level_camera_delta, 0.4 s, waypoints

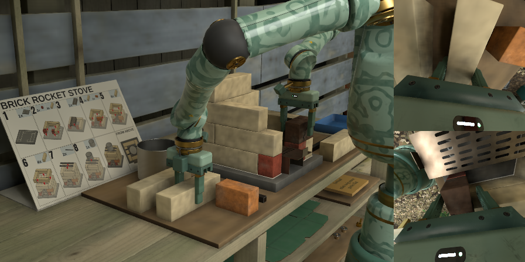R 301 392 1402, 1 100 -1, -79 1 62, 76. L -19 487 1124, 0 100 0, 79 0 -62, 49. Base. Camera 528, 0 27 96, 100 0 0

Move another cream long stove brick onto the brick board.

R500504500500501500460 L501503500500500501527 B500500500
